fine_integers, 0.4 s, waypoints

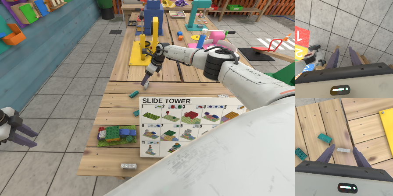R 679 -320 72, 31 23 -92, 60 -80 0, 77. L 560 320 79, 0 0 -100, 100 -3 0, 41. Base. Head -29 50. Camera 137 -37 611, 56 -31 -77, -48 -88 0
67891,-31999,7158,-28111,-9268,-5701,7683,56044,31990,7857,22480,21911,36,4056,0,0,0,-5017,8757

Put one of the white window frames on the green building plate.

67778,-32057,3835,-28128,-9272,-5708,7683,56029,31998,7839,22480,21911,34,4056,1,-8,-2,-5017,8757
